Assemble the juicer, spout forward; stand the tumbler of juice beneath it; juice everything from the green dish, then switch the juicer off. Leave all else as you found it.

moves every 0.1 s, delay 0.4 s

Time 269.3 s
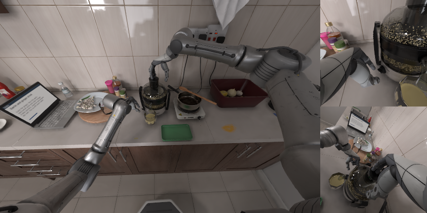C544 R498580392499600500411499545067t512509634i525593636m507593635r489593631e592538329 L461636386549587510520500402014t515471634i516428636m506453580r489456571e418634281 E497543

hold
hold
Ri501500500
hold
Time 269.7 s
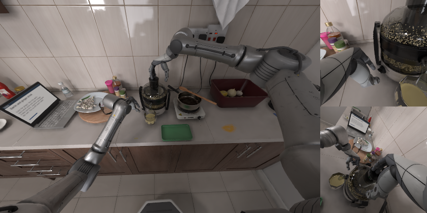C544 R498579392499600500411499545067t512509634i525593636m506592635r489593631e592538329 L461636386549587510520500402014t515471634i516428636m506453580r489456571e418634281 E497543

hold
hold
R500504499
R500508499
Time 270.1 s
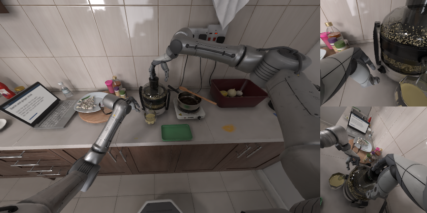C544 R498579392499600500411499545067t512509634i525593636m506592636r489593631e592538329 L461636386549587510520500402014t515471634i516428636m506453580r489456571e418634281 E497543

R500509498m500501500
R500510498
R500510499
R500510499m500502501
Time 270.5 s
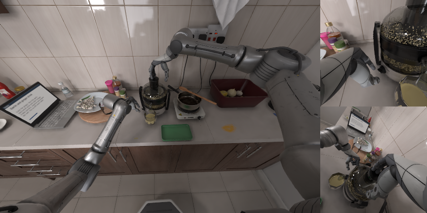C544 R498580393499600501411499545067t512509634i525593636m506592635r489593631e592538329 L461636386549587510520500402014t515471634i516428636m506453580r489456571e418634281 E497543

R500510499
hold
hold
R500511499 L505503504
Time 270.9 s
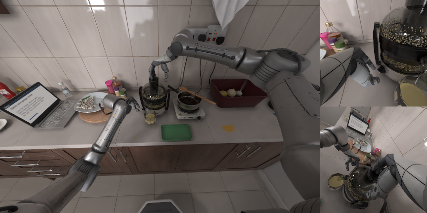C544 R498580393497600502411497545067t512509634i525593635m506592635r489593631e592539329 L461636387549587510520500402014t515471634i516428636m506453580r489456571e418634282 E497543

Rm501502502 L511506508
Rm501503502 L511505507
L506503503
L502504501
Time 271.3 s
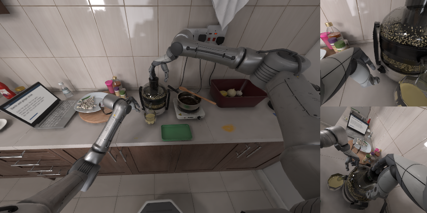C544 R498580393497600502411496545067t512509634i525593635m506592635r489593631e592540329 L461636387549587510520500402014t515471634i516428636m506453580r489456571e418634282 E497543

L501506500
L500507500
Rm501504502 L499507500
L499508499
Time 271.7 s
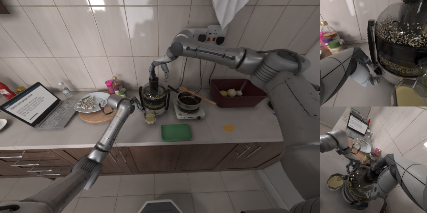C544 R498580393497600502411496545067t512509634i525593635m507592635r489593631e592540329 L465639389549587510520500402014t515471634i516428636m506453580r489456571e421634283 E497543

L500510498
R500512499i499499501m501504503 L501509496i499500499
L501507495i499501499
hold
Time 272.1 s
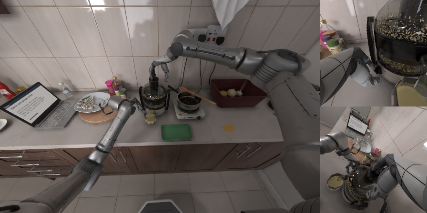C544 R498580393497600502411496545067t512509634i525593635m507592635r489593631e592540330 L465641390549587510520500402015t515471634i517427636m506453580r489456571e421635283 E497543

Ri499499500
L500501499i500504499
Rm501505502 Li500505499
R500512499 Li501505499
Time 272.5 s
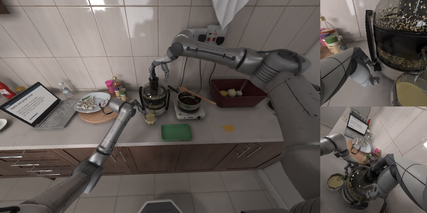C544 R498580393497600502411496545067t512509634i525593636m507592635r489593631e593540330 L465644388549587510520500402016t515471634i516425636m506453580r489456571e422636281 E497543

R500506499498500498500 L498500502i501506499
R500497498500500500500 L496500504i501507499
R501488498500500500500i500499499m500505502 L490496501500500501500
R501479497i500500499m500504501 L484489494
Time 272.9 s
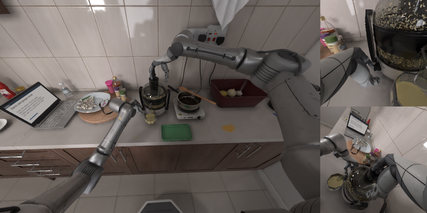C544 R498580393497600503411496545067t512509634i525593636m507592635r489593631e593540329 L466644388549587510520500402016t515471634i516424635m506453580r489456571e422636281 E497543

R508471492i501501500m499498499 L482483491i499499501
R517470487m500496498 L484480492i499497501
R526474485 L483474494
R531482484m500498499e524490486 L481468495i500499500
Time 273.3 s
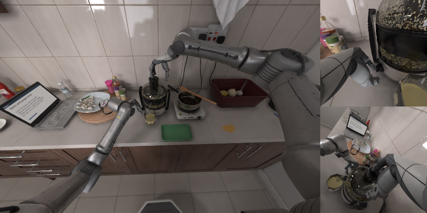C544 R498577392495600503411495545069t512509634i524591635m507597637r489593631e594539327 L463643388548587510520500402013t515471634i517430635m506453580r489456571e421635280 E497543

R528488486 L479466495
R520491489 L479466494
R511495493 L481472495
L485480496
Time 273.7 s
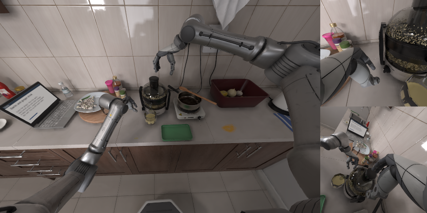C544 R507566388496600503411495545068t512509634i525593636m507593635r489593631e599534325 L455634386548587510521500402014t515471634i516428636m506453580r489456571e416634280 E497543

L492488497
L497495498
hold
hold
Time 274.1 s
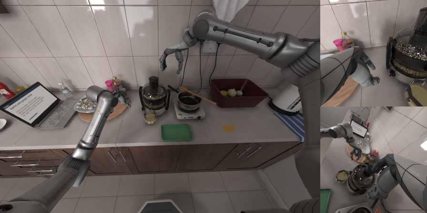C544 R514563384496600503411495545067t512509634i525593636m507593635r489593631e607531320 L447621384548587510521500402014t515471634i516428636m506453580r489456571e409629283 E497543

L501499499
hold
hold
R499499499 L500499498
